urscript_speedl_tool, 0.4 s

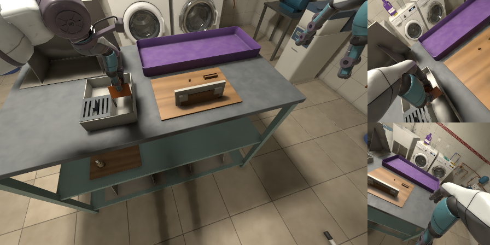R 337 207 359, 0 100 0, -19 0 98, 119, tips 21 -14 152, 30 130 154, 6 130 155. L -224 358 423, 6 97 -24, 17 -24 -95, 0, tips 22 -46 152, 30 -67 154, 6 -65 154. Base. Camera 447, 0 81 59, 100 0 0

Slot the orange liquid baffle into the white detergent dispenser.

speedl(in_tool([0.000, 0.000, 0.000, 0.00, 0.00, 0.00]), a=5) # right
rq_move(0) # right
set_thumb([0.000, 0.000, 0.000]) # right
set_index([0.000, 0.000, 0.000]) # right
set_middle([0.000, 0.000, 0.000]) # right
speedl(in_tool([0.001, 0.001, 0.005, 0.00, 0.00, 0.00]), a=5) # left
rq_move(255) # left
set_thumb([0.000, 0.000, 0.000]) # left
set_index([0.000, 0.000, 0.000]) # left
set_middle([0.000, 0.000, 0.000]) # left
set_base([0.000, 0.000, 0.000])
